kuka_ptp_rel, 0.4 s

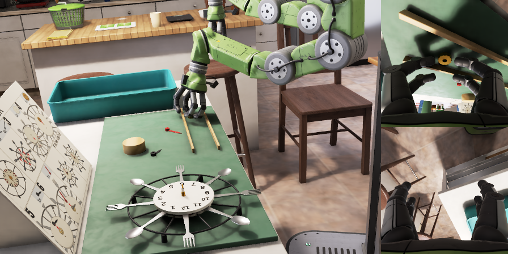R joints 32 18 68 32 108 162 -14, 516 -466 985, 0 0 -100, 0 100 0, 126, tips 18 -74 147, 18 74 147, -18 74 147, -18 -74 147. L joints -30 -2 58 49 21 -121 20, 545 27 841, 27 24 -93, -68 74 0, 33, tips 19 24 131, 18 -24 131, -18 -25 131, -18 25 131. Torso joints 678. Base. Camera 171 1389 1362, 24 -90 -37, -97 -23 -8

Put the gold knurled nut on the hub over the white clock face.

R: PTP_REL {A1 0.00, A2 -0.03, A3 0.05, A4 -0.01, A5 -0.01, A6 0.01, A7 -0.01}
L: GRIP(22.0)
L: SET_thumb({thumb_x 0.0, thumb_y -5.4, thumb_z -0.1})
L: SET_index({index_x 0.0, index_y 6.4, index_z 0.1})
L: SET_middle({middle_x 0.0, middle_y 6.5, middle_z -0.1})
L: SET_ring({ring_x 0.0, ring_y -6.3, ring_z -0.1})
